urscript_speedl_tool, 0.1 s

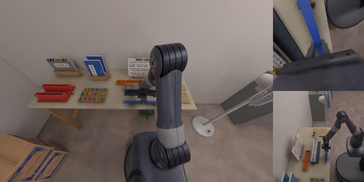R 56 688 417, 0 100 -1, -1 -1 -100, 23. Base. Head 0 52. Camera 723, 0 79 62, 100 0 0

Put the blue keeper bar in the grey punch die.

speedl(in_tool([-0.004, -0.097, -0.096, 0.00, 0.00, 0.00]), a=5)
rq_move(227)
set_base([0.000, 0.000, 0.00])
set_head([0.00, 0.00])
